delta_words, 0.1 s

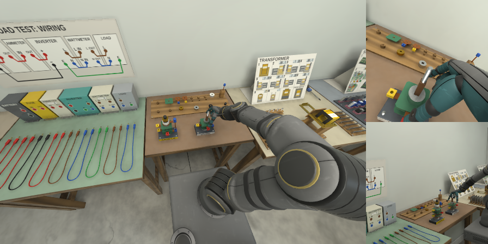R 138 512 425, -39 92 1, 0 -1 100, 57, tips 13 -8 104, 13 87 104, 5 37 62. Base. Head -10 52. Camera 613, 0 79 62, 100 0 0

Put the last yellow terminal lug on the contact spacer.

R right 18 up 14 away 31 tipnear 1 ccw 2 close 1t500500500i500500500m500500500 B500500500
